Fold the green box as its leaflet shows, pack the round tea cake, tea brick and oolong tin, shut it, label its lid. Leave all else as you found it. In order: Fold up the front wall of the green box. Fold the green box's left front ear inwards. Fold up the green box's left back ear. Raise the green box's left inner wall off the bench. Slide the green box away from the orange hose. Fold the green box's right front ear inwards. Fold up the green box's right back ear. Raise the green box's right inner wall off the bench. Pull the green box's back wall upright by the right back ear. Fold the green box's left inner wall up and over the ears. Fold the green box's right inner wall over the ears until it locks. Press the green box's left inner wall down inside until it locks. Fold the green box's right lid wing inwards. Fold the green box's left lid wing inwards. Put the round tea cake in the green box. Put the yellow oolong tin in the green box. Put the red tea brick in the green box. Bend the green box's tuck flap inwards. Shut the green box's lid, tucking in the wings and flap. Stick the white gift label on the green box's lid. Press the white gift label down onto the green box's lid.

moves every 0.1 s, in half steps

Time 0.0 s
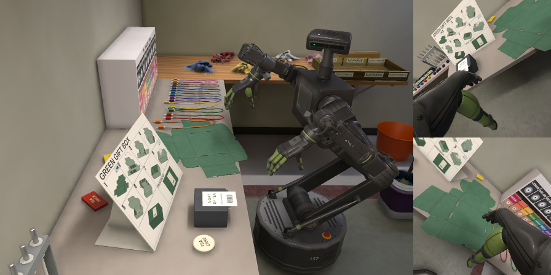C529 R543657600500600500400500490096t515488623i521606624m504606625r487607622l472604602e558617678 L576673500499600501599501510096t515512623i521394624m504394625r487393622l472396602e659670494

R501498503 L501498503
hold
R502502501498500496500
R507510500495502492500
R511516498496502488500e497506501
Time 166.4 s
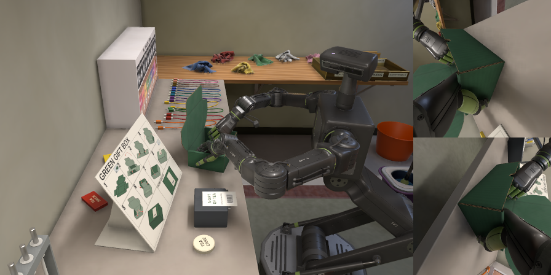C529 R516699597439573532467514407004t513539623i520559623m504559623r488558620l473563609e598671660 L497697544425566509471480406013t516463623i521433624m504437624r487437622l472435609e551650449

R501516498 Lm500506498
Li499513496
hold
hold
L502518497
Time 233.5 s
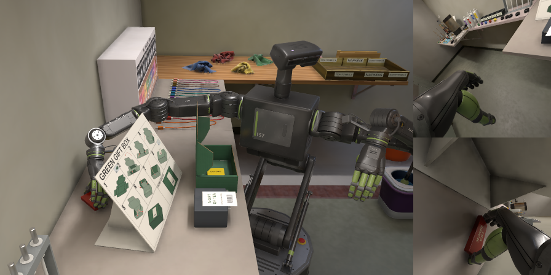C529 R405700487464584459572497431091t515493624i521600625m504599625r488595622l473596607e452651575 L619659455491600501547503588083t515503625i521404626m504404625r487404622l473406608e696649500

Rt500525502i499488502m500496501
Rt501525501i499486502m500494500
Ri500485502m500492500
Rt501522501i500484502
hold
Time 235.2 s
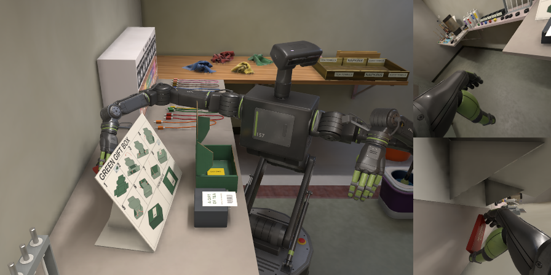C529 R409686512457583465559497419086t514497624i522600625m504596625r488593622l473594607e453647610 L619659456491600501547503588083t515503625i521404626m504404625r487404622l473406608e696649500

R502494511
R501498498500500500500
Rt502522501m501498500
hold
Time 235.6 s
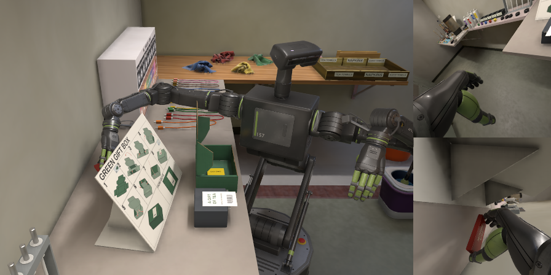C529 R409685515457584466558497418086t514497624i522600625m504596625r488593622l473594607e454647611 L619659455491600501547503588083t515503625i521404626m504404625r487404622l473406608e696649500

hold
B498503495
B496507486
B493513475
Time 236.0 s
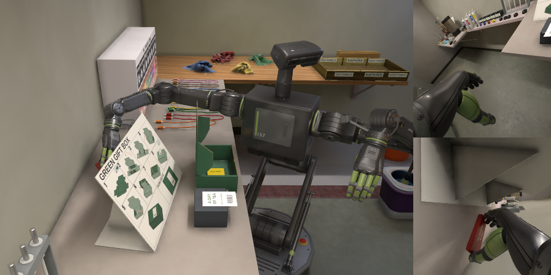C529 R409686520456584467555497417086t514497624i522601625m504596625r488593622l473594607e456647614 L617659455492600502550503587083t515503625i521404626m504404625r487404622l473406608e697649498

B490518466
B488523457
Ri497482502m501498500 B486526449
B484530441
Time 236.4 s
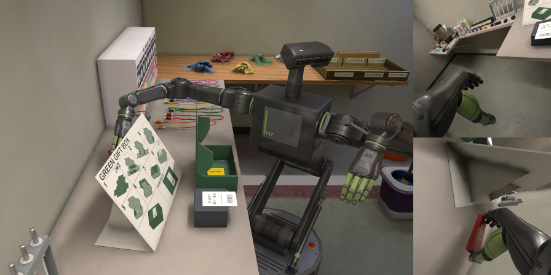C529 R416685545452584474543497410086t515497624i521600625m504596625r488593622l473594607e473647630 L612659451492600503561503579083t515503625i521404626m504404625r487404622l473406608e697649485

B482534435
B481537430
B480539425
B480540424
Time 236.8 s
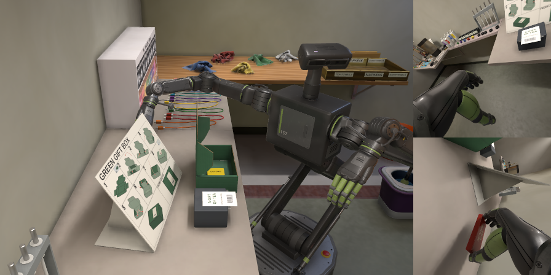C529 R433685582447584485522497403086t515497624i521600625m504596625r488593622l473594607e506647652 L603659447493600505577503563083t515503625i521404626m504404625r487404622l473406608e693649461

B480540423
B480541421
B480541422
B480539425
